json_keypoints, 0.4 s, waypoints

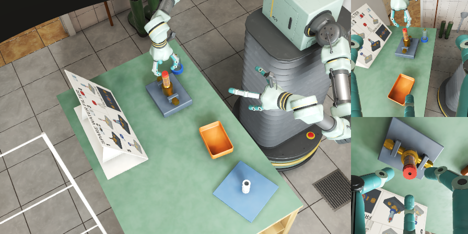R 613 -121 222, -1 0 -100, 5 100 0, 54, tips 0 -35 147, 30 17 147, -30 17 147. L 457 253 377, 29 -88 -39, -83 -43 36, 142, tips 0 82 147, 71 -41 147, -71 -41 147. Camera 1019 939 1603, -20 -50 -84, -87 49 -9
{"right": {"points": [614.0, -120.2, 342.0, 611.6, -157.5, 222.1, 615.1, -83.7, 221.8], "thumb": [0.0, -35.3, 146.5], "index": [30.2, 17.0, 146.9], "middle": [-30.4, 17.2, 146.6]}, "left": {"points": [422.3, 358.3, 424.0, 389.4, 218.4, 406.6, 523.7, 287.9, 348.3], "thumb": [0.0, 82.0, 146.6], "index": [71.1, -41.0, 146.5], "middle": [-71.1, -41.0, 146.5]}}

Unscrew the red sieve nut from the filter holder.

{"right": {"points": [615.8, -119.8, 340.8, 612.0, -155.7, 220.7, 618.5, -83.4, 220.8], "thumb": [0.0, -33.3, 146.5], "index": [27.7, 16.0, 147.0], "middle": [-28.5, 16.2, 146.6]}, "left": {"points": [422.3, 357.7, 424.2, 389.3, 217.8, 406.6, 523.7, 287.3, 348.5]}}
